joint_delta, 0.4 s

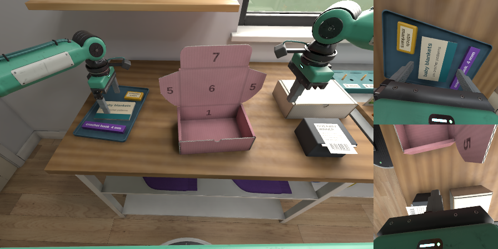R joints 123 57 -119 109 106 -84 -47, 544 -326 163, 0 0 -100, 100 5 0, 0. L joints 88 45 -89 88 89 -90 -50, 654 280 64, -1 0 -100, -100 6 1, 110. Torso joints 506. Base. Head -1 49. Camera 133 -1 514, 66 -1 -75, -1 -100 0

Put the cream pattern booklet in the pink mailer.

R503500501499502497500500 L482502471498487544494500 T497
